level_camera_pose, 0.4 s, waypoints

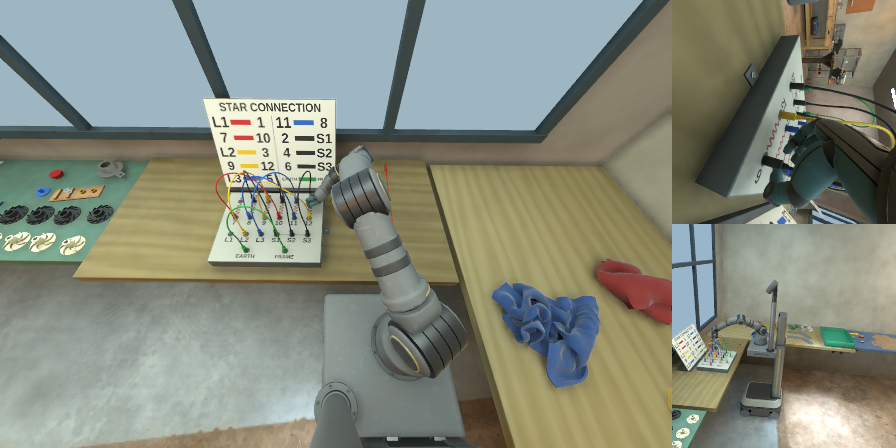R -84 601 492, -59 72 36, -51 0 -86, 14, tips 14 21 91, 15 58 91, 5 37 65. Base. Head 0 57. Camera 663, 0 84 54, 100 0 0
R479650373441572536449500414014t500500500i500500500m500500500 B500500500 E500500

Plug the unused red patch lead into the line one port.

R486646370450578537436495424015t500499501m500500498 E499500
